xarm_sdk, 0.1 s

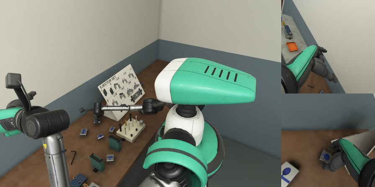R 613 -282 882, 9 3 -100, 45 -89 2, 35, tips 15 12 124, 15 81 125, 6 43 74, -10 40 66, -22 39 59. L 494 269 1479, 65 -73 -21, -71 -68 18, 72, tips 15 12 123, 16 -105 124, 6 -43 75, -10 -40 66, -21 -39 60. Base. Camera 29 540 1789, 24 -78 -57, -96 -29 0
right.set_servo_cartesian([613.3, -282.1, 882.4, 179.1, -5.4, 27.0])
right.set_gripper_position(312)
right.move_thumb(14.7, 12.1, 124.4)
right.move_index(14.8, 81.2, 125.2)
right.move_middle(6.3, 43.5, 74.3)
right.move_ring(-9.9, 40.3, 66.0)
right.move_little(-21.6, 38.7, 59.3)
left.set_servo_cartesian([493.6, 269.3, 1479.0, 139.3, -73.6, -6.4])
left.set_gripper_position(635)
left.move_thumb(15.1, 12.3, 123.0)
left.move_index(15.5, -105.5, 123.8)
left.move_middle(6.3, -43.4, 74.8)
left.move_ring(-10.1, -39.7, 66.1)
left.move_little(-21.1, -38.8, 59.8)
base.move(0.0, 0.0, 0.0)

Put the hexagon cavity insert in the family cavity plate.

right.set_servo_cartesian([613.7, -283.0, 865.1, 179.0, -5.4, 26.9])
right.move_thumb(14.3, 12.5, 124.4)
right.move_index(14.8, 81.3, 125.2)
right.move_middle(6.3, 43.5, 74.7)
right.move_ring(-10.0, 39.7, 66.2)
right.move_little(-21.4, 38.6, 59.3)
left.set_servo_cartesian([493.6, 269.1, 1479.2, 139.3, -73.6, -6.4])
left.set_gripper_position(632)
left.move_thumb(15.0, 12.0, 123.1)
left.move_index(15.7, -105.6, 124.2)
left.move_middle(6.3, -43.4, 74.7)
left.move_ring(-10.2, -39.8, 66.0)
left.move_little(-20.7, -38.7, 59.7)
base.move(0.1, 0.1, 0.0)
